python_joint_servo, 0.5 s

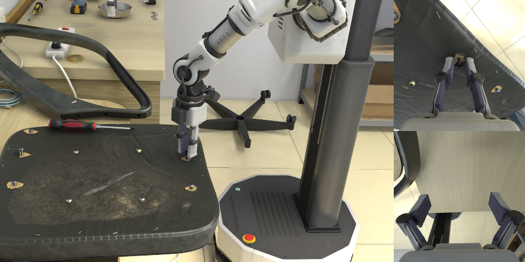R joints 127 0 67 0 -60 0, 680 -248 239, 0 0 -100, 0 -100 0, 96. L joints 142 52 115 -73 -40 -106, 437 466 104, 0 0 -100, -68 73 0, 20. Torso joints 599. Camera 516 1561 767, -8 -87 -49, -100 6 5
right.servo_j([2.209, 0.001, 1.162, -0.002, -1.045, 0.002])
right.gripper.move(0.096)
left.servo_j([2.482, 0.900, 1.999, -1.280, -0.704, -1.859])
left.gripper.move(0.020)
torso.move(0.599)

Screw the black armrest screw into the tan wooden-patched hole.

left.servo_j([2.480, 0.898, 1.993, -1.262, -0.705, -0.699])
